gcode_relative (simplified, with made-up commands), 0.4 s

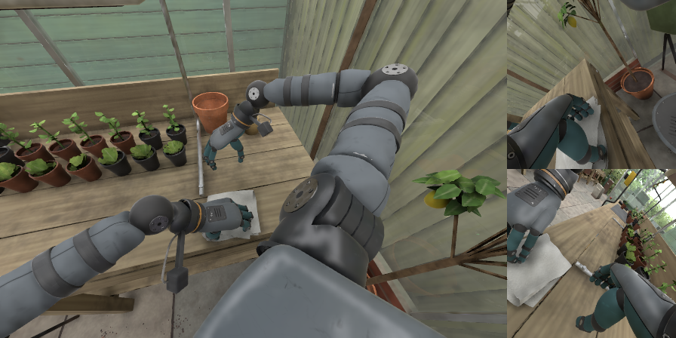R 351 -330 71, 0 0 -100, 65 76 0, 70, tips 15 4 125, 21 89 125, 4 89 125, -13 90 122, -27 90 109. L 228 -173 17, 5 -8 -100, 62 79 -3, 63, tips 15 -8 124, 20 -85 125, 4 -87 125, -13 -87 122, -27 -87 110. Camera 93 -68 466, 34 -55 -77, -85 -52 0

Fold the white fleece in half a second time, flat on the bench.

T1 G91 G1 X0.0 Y0.0 Z0.0 A0.0 B0.0 C0.0 S70.1
T2 G91 G1 X-2.6 Y-5.7 Z-0.3 A-0.1 B-0.3 C0.3 S79.4
T2 M100 (thumb) 0.7 5.4 0.2
T2 M100 (index) 1.0 -5.7 0.1
T2 M100 (middle) 0.0 -3.6 0.7
T2 M100 (ring) 0.0 -3.2 0.0
T2 M100 (little) -0.1 -4.0 -2.0
